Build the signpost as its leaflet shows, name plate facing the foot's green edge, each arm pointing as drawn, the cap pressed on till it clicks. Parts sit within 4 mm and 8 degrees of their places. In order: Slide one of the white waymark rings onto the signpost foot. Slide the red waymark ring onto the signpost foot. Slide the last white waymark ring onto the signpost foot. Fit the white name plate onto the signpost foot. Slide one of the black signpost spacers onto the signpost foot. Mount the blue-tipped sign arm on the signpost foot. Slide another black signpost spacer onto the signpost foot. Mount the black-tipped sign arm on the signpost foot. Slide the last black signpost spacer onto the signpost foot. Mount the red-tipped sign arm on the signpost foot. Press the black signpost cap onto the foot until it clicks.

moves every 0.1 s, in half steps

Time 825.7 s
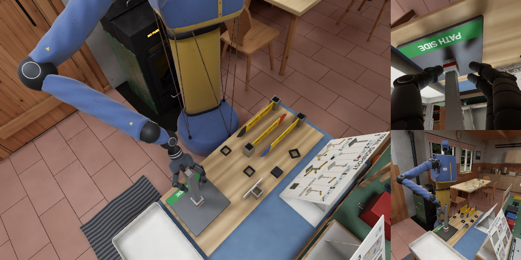C558 R468765346529585456592488537056t500460676i515539678m485539678e348639409

R567506529508534507500m500498500
R572508526509536504500t500506499i500496499m500495499e609542445
R577510523509536504500t500501500i500499500m500499500e623542445
R579508518509532504500t500503500i500497500m500497500
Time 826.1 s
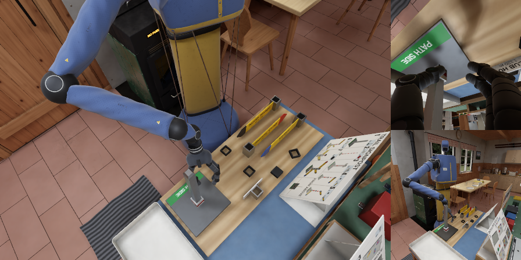C558 R483767351516589456599488511048t500464676i515535678m485535678e367648400

R564508512507524505500
R548506507506518503500t500502500i500499500
R555502504506520503500t500506499i500496499m500496499
R571498504508528502500t500504500i500496500m500496500
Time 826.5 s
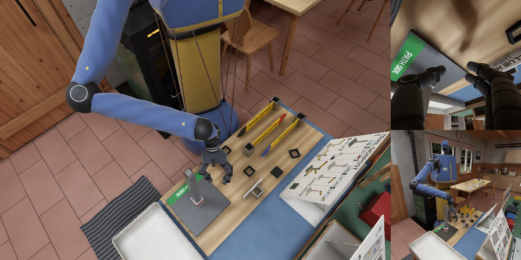C558 R496769353506591459599490493045t500466676i515534678m485533678e386655394

R584494503508532502500m500496500e637528471
R585492500510534501500t500503501i500497501m500496501e641516473
R585488500510536501500i500496500e644492469
R581484500510536501500t500502500i500498500m500498500e646466466
